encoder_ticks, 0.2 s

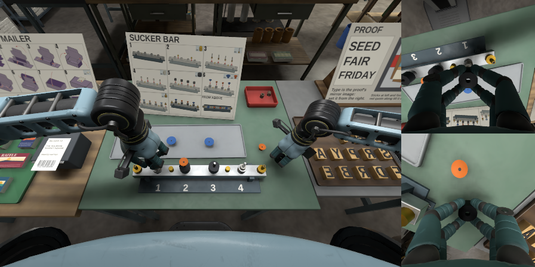R joints 101 74 -123 127 -102 70 -70, 359 -280 35, 0 0 -100, 56 -83 0, 8, tips 19 -13 130, 19 12 129, -19 10 129, -19 -12 130. L joints 79 53 -81 139 -95 95 163, 310 137 134, 0 0 -100, 22 97 1, 6, tips 19 11 129, 19 -11 129, -19 -12 129, -19 11 129. Torso joints 735. Base. Head 0 57. Camera 123 -1 562, 54 0 -84, 0 -100 0
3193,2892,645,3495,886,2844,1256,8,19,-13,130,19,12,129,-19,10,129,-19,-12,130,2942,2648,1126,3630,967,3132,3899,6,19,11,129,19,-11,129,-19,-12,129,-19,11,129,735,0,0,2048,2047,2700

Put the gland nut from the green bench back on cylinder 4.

3255,2917,698,3538,958,2933,1164,0,19,-7,127,19,2,125,-19,-1,124,-19,-1,125,2942,2648,1126,3630,967,3132,3899,0,19,6,127,19,0,125,-19,-1,124,-19,-1,125,735,0,0,2048,2045,2700
